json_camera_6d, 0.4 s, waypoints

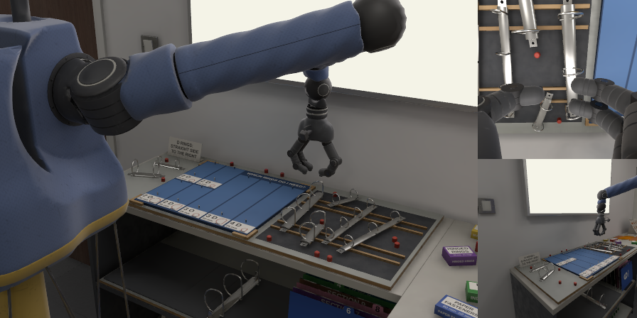R 225 42 1705, 1 93 36, -78 -22 58, 31, tips 0 -28 158, 15 26 160, -15 26 160. Base. Camera 1599, -1 -93 -36
{"arm": {"position": [0.225, 0.042, 1.705], "rotation": [-0.621, 0.291, -0.728, -0.784, -0.220, 0.581], "gripper": 0.031, "thumb": [0.000, -0.028, 0.158], "index": [0.015, 0.026, 0.160], "middle": [-0.015, 0.026, 0.160]}, "base": [0.000, 0.000, 0.000]}

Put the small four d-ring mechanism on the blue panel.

{"arm": {"position": [0.324, 0.124, 1.664], "rotation": [-0.641, 0.284, -0.713, -0.767, -0.228, 0.599], "gripper": 0.031, "thumb": [0.000, -0.027, 0.158], "index": [0.015, 0.026, 0.159], "middle": [-0.015, 0.026, 0.159]}, "base": [0.000, 0.000, 0.000]}
